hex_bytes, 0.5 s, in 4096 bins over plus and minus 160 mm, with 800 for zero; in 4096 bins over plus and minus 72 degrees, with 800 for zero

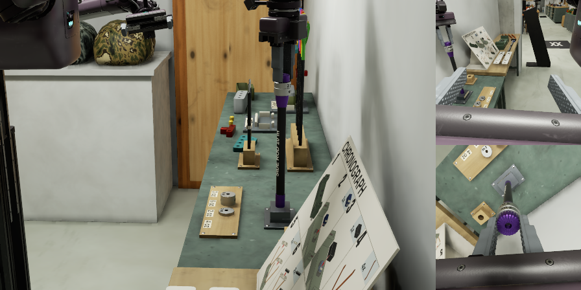R 133 254 1327, 0 100 0, 63 0 78, 28. L -190 200 1719, 10 7 -99, -99 14 -9, 110. Base. Camera 583, 0 29 96, 100 1 0

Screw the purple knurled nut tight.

8008008008008008009BC800800800800800800000800800800
